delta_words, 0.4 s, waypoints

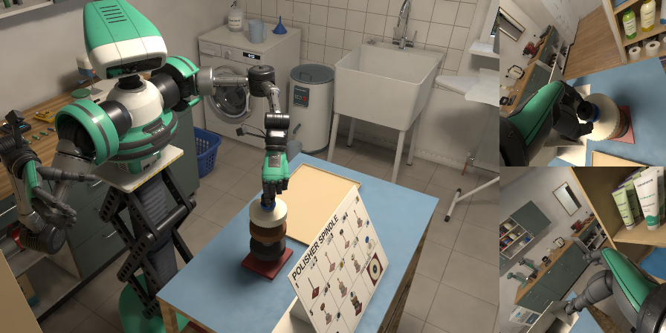R -359 557 685, 95 32 -3, -4 3 -100, 96, tips 15 -12 123, 21 106 124, 4 106 125, -13 107 122, -28 104 102. L 43 805 974, 0 100 1, 9 -1 100, 28, tips 14 -18 124, 15 -77 126, 7 -44 64, -10 -42 57, -22 -41 51. Base. Camera 1076, -1 58 81, 100 2 0

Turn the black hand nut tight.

R down 1 near 1 tipaway 0 L down 1 near 1 ccw 48 open 4t500503500i500498500m499501510r500502506l501503507 B500500500
